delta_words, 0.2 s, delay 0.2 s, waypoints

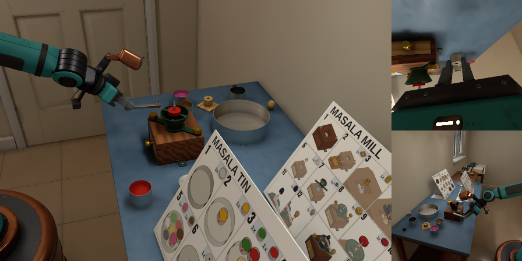R -205 634 1028, 56 73 40, -58 0 82, 22. Camera 747, 0 58 81, 100 -1 0

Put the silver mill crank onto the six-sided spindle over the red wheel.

R right 16 up 47 near 4 tipaway 1 cw 13 tipright 2 close 21
